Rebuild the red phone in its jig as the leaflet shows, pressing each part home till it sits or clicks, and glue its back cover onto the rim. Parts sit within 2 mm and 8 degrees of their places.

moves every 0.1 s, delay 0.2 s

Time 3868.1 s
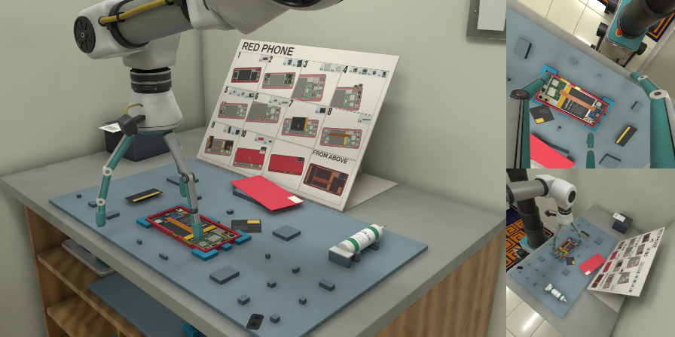C520 R465592440500600500430500571175t500406700i583548700m418548700e511493365

R502500500500507500500t500512500i490494500m510494500
R507500501500516500500t500511500i490494500m510494500
R511501501500525500500t500510500i491495500m510495500
R515501502500533500500t500512500i490495500m510494500
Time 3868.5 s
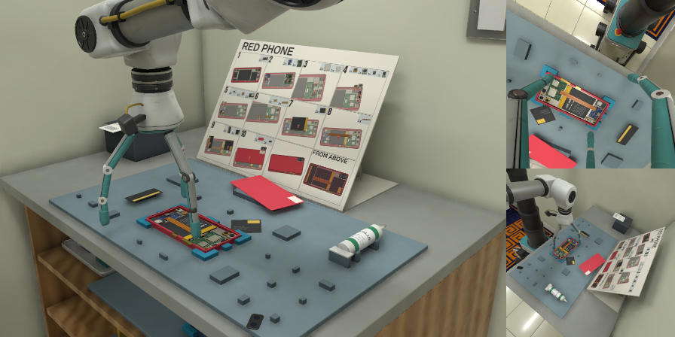C520 R466591441500600500433500574160t500414700i575543700m425543700e511493365

R518501502500537500500t500511500i490495500m510494500
R519500502500539500500t500511500i491494500m510494500
R519500503500540500500t500511500i491494500m510494500e500501494
R519500503500540500500t500511500i490494500m510494500e500501495
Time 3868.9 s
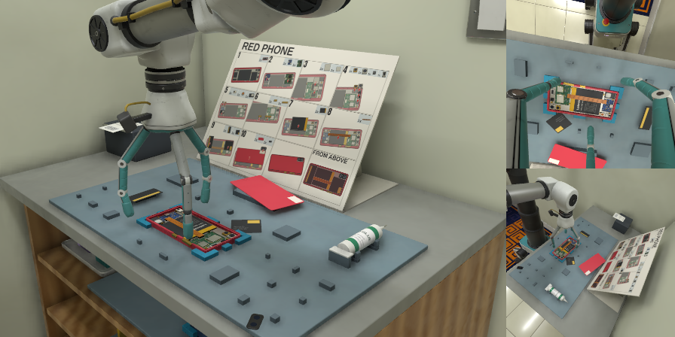C520 R471591441500600500464500593131t500428700i563537700m438536700e511494362

R519500503500540500500t500511500i490495500m510494500e500501496
R519500502500539500500t500511500i490494500m510494500
R519501502500539500500t500511500i490494500m510494500
R519501502500539500500t500512500i490494500m510494500
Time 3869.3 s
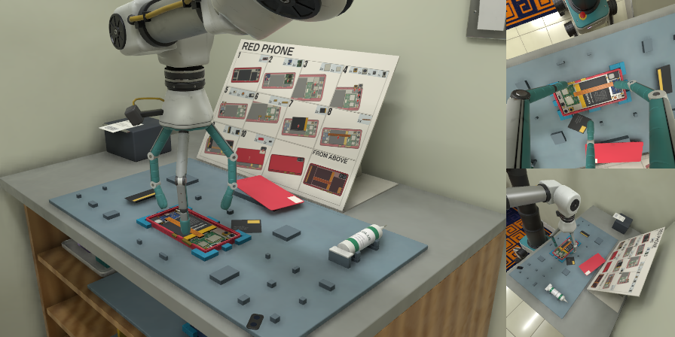C520 R478591442500600500510500600102t500443700i550529700m451528700e511495360

R519500503500540499500t500512500i490494500m510494500
R519500502500540499500t500510500i490494500m504498500
R518500502500540500500t500504499i494497499m506497499e499503499
R519500503500540500500t500502500i499500500m502499500e499502500
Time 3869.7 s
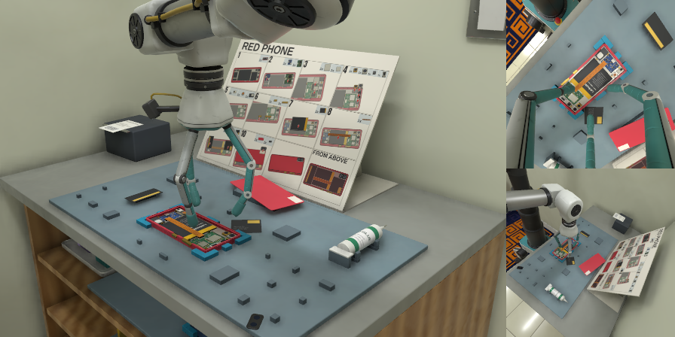C520 R485591443500600500553500585071t500459700i537521700m464521700e510497357

R519501503500540500500t500502500i498499500m502499500e499502501
R519500503500539500500t500507499i492496499m506497499
R518500502500538500500t500502500i498499500m502499500
R516500502500535499500t500498500
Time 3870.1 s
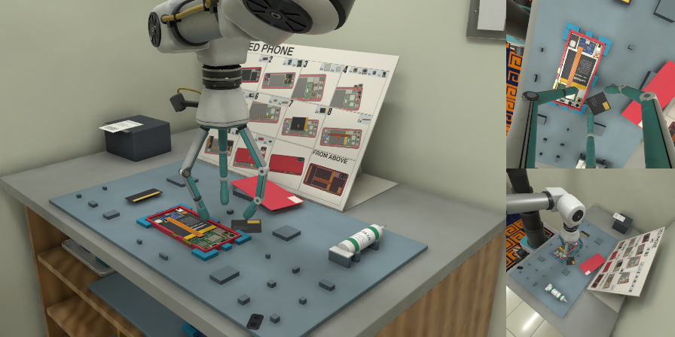C520 R492591444500600500585500553062t500463700i533519699m467519699e510497356

R514500502500531499500
R510501501500524499500
R508500501500518500500i501500500
R504500500500511500500
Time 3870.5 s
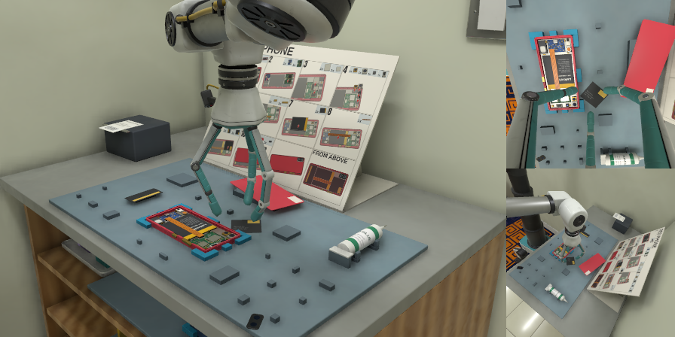C520 R498591445500600500599500515060t500463699i531518699m469518699e509499355

R501500500500506500500
R499500500
hold
hold
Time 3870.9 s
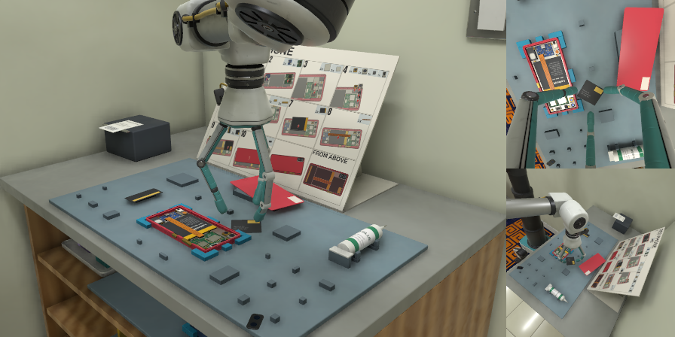C520 R500591445499600500600501502060t500463699i532518699m469518699e509500355

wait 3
R500506500
R501512500
R501516500
R500515499
R499512499
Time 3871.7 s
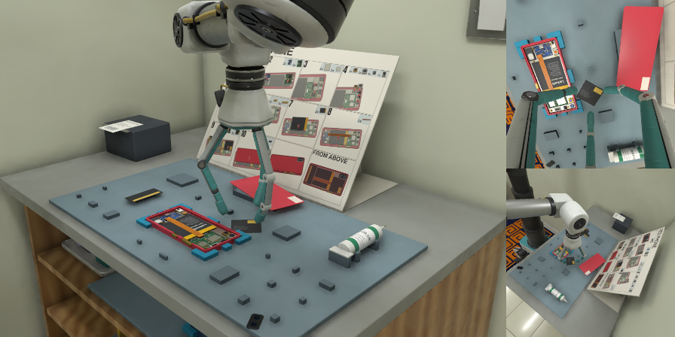C520 R500593446500600500600500502060t500463699i532518699m469518699e509500355

R499510499
R499507500
hold
hold
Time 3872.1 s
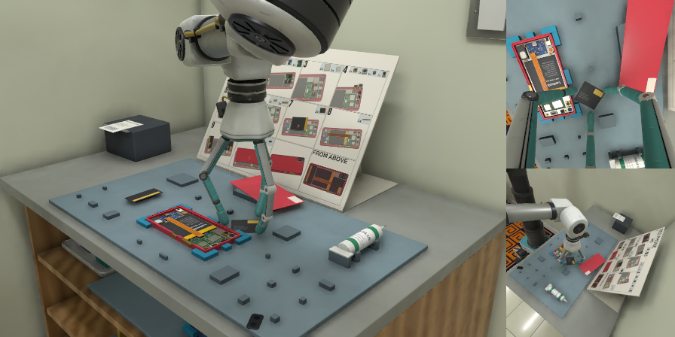C520 R500597445499600500600501502060t500463699i532518699m469518699e508502356

hold
Rt500505500i496498500m504498500
hold
Rt500505500
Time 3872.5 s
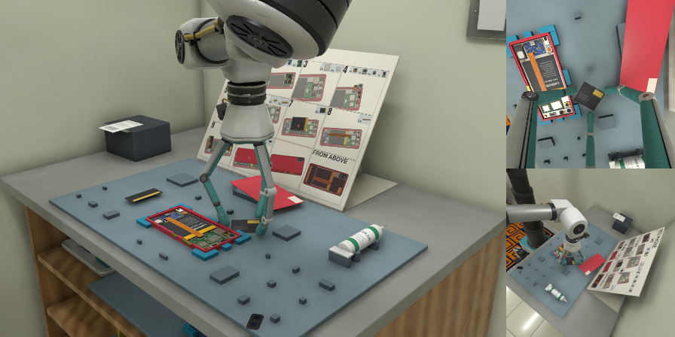C520 R500598446500600500600500502060t500463699i531518699m468518699e507502356

Ri496498500
Rm505498500
R498501500500500500500m501501500
Rt500504499i495497499m506498499
Ri495497499
Rt500504499i496498499m506497499
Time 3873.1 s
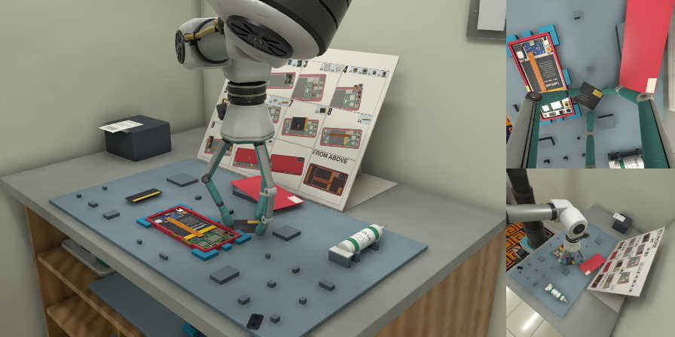C520 R501598446500600500600500502053t500469699i528516699m469517699e507502356

R498501499t500497501i501501501m501499501
Rt500498501i500500501m499500501
Rt500502500i496498500m504498500
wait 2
Ri496498499
hold
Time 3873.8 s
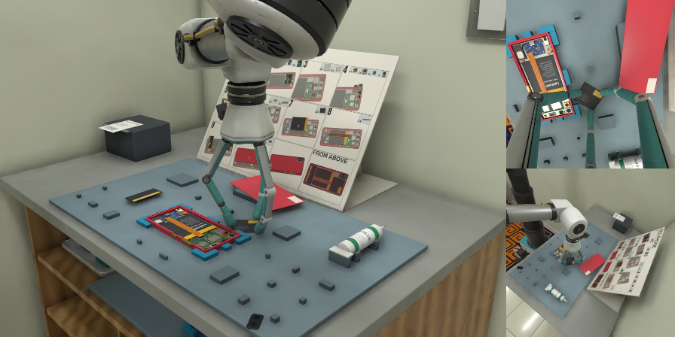C520 R501598446500600500600500502044t500473699i525514699m474515699e507502356

hold
R498500499
R498498499
R498496499
R499493500
R499491500e503494504
R499490500m503499499
R499491500
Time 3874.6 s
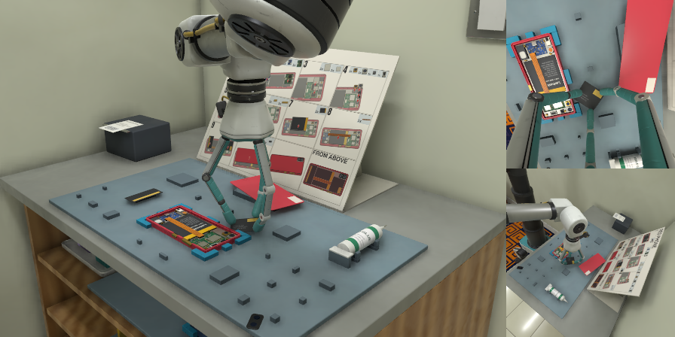C520 R500596446500600500600500502042t500474699i525513699m475514699e508502356

R499493500
hold
R498498500
hold
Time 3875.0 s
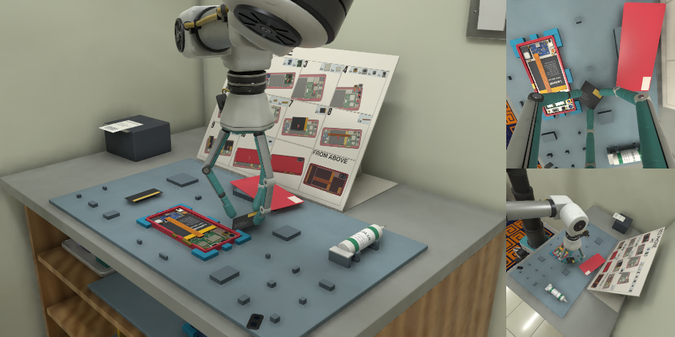C520 R501593446500600500600500502042t500474699i524513699m475514699e509500356

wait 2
R499503499
R499506499
R498508499
R498509500
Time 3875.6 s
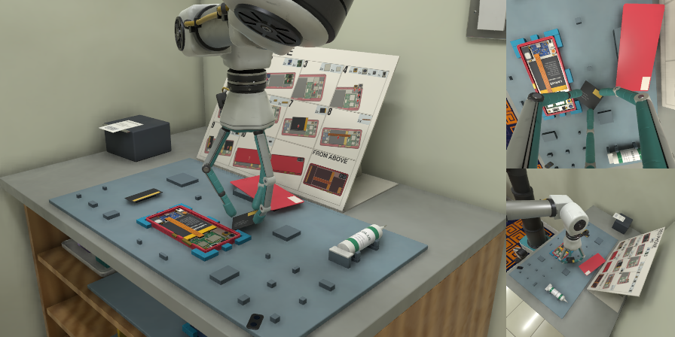C520 R501593446500600500600500502042t500474699i524513699m475514699e509500356

R498509500
R499509499
hold
hold
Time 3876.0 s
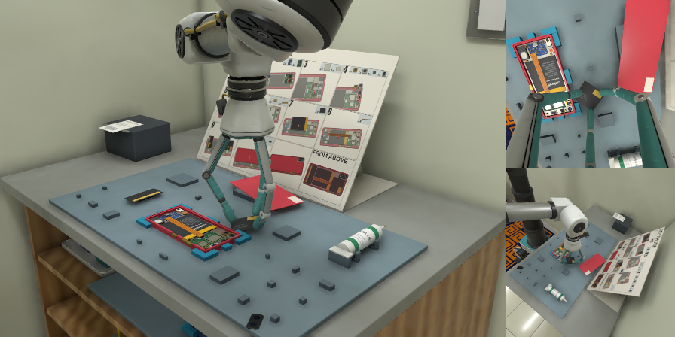C520 R500596446500600500600500502042t500474699i524513699m475514699e508501356

Rt500498500i499501500m500501500
Rt500493500i504504500m496503500
Rt500490501i507505501m493505501
Rt500492501i508505501
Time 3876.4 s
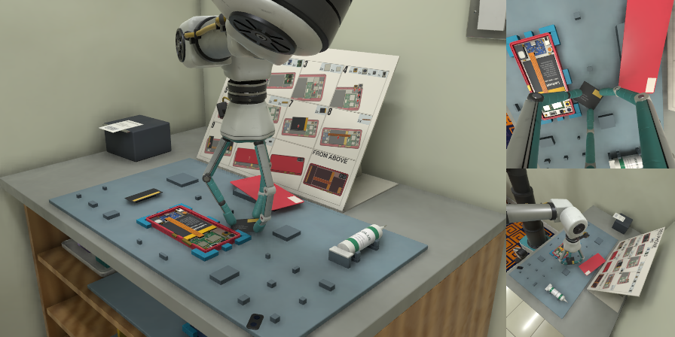C520 R500597445500600500600500502043t500473699i524513699m475514699e508502356

Ri504502500
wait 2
R498501500500501499500
R498501500500502499500
R498502499500503499500
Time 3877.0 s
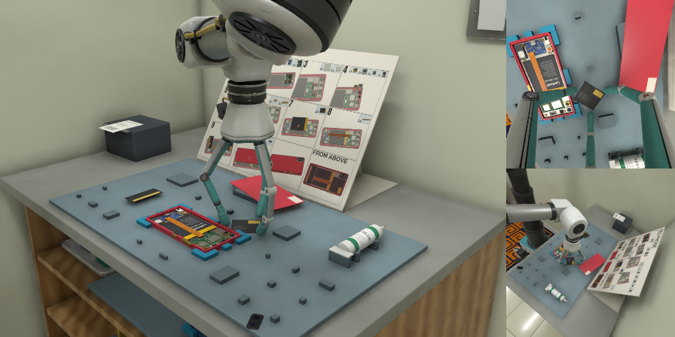C520 R500597445500600500600500502061t500463700i532518699m468518700e508502356

R498502499500503500500
R498502499500503500500
R498502499500503500500
hold
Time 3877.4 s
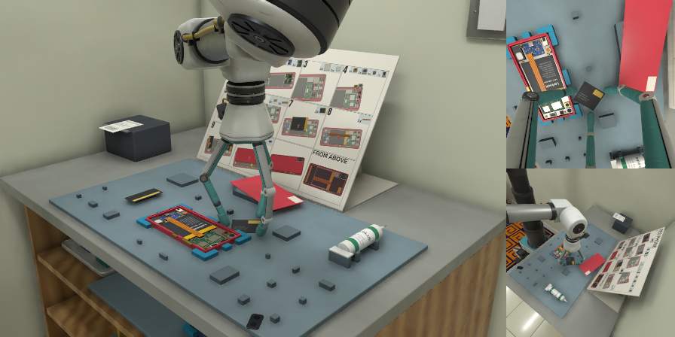C520 R500598445501600500600499499061t500463700i532518699m468519700e507502356

hold
hold
Rt500503500i498499500m502497500
Ri497498500
Rt500505499i495497499m505495499
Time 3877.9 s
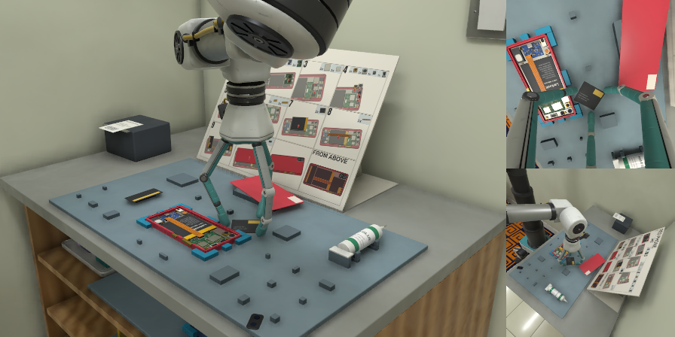C520 R500598445500600500600500497060t500463700i532518699m469519699e507502356

R499502500t500505499i495497499m506496499
Rt500505499i496498499m506496499
Ri497498500
Rt500503500i497499500m505497499
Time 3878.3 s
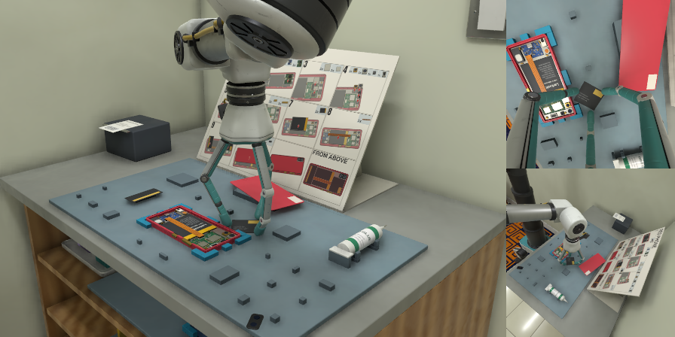C520 R500598445500600500600500497051t500467699i527515699m472516699e507502356

Ri498499500m504498500
Rt500499501i502501501m500500501
Rt500501500i499499500m504498500
Ri498499500
Rt500503499i496498499m505497499
